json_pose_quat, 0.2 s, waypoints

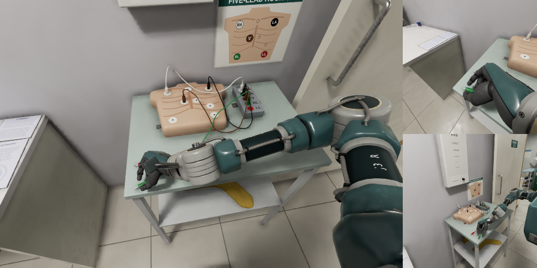R 388 107 42, -19 59 -78, 95 31 0, 8, tips 15 30 124, 15 63 125, 6 43 74, -10 41 66, -21 39 59. Base. Head -10 50. Camera 129 -16 528, 63 -11 -77, -17 -99 0
{"arm": {"position": [0.388, 0.107, 0.042], "rotation": [0.267, -0.555, -0.764, -0.193], "gripper": 0.008, "thumb": [0.015, 0.030, 0.124], "index": [0.015, 0.063, 0.125], "middle": [0.006, 0.043, 0.074], "ring": [-0.010, 0.041, 0.066], "little": [-0.021, 0.039, 0.059]}, "base": [0.000, 0.000, 0.000], "head": [-0.173, 0.872]}

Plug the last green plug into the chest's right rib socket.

{"arm": {"position": [0.391, 0.107, 0.035], "middle": [0.007, 0.044, 0.074], "little": [-0.021, 0.040, 0.058]}}
